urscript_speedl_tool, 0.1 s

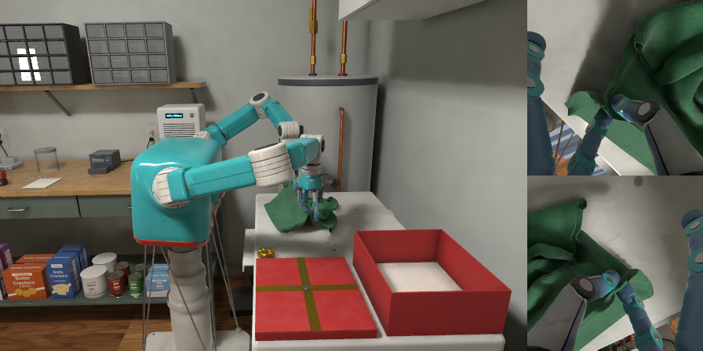R 146 442 1065, 0 100 0, -99 0 -12, 0, tips 0 -4 124, 75 0 122, 0 9 124, -76 0 122. L 92 439 1324, 0 100 -1, 96 0 27, 0, tips 0 4 124, 77 0 121, 0 -9 124, -75 0 122. Base. Camera 529, 0 29 96, 100 2 0

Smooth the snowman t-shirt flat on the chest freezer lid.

speedl(in_tool([-0.002, 0.045, -0.109, 0.00, 0.00, 0.10]), a=5) # right
rq_move(255) # right
set_thumb([0.000, 0.000, 0.000]) # right
set_index([0.000, 0.000, 0.000]) # right
set_middle([0.000, 0.000, 0.000]) # right
set_ring([0.000, 0.000, 0.000]) # right
speedl(in_tool([0.012, 0.005, -0.112, 0.01, -0.02, 0.26]), a=5) # left
rq_move(255) # left
set_thumb([0.000, 0.000, 0.000]) # left
set_index([0.000, 0.000, 0.000]) # left
set_middle([0.000, 0.000, 0.000]) # left
set_ring([0.000, 0.000, 0.000]) # left
set_base([0.000, 0.000, 0.00])
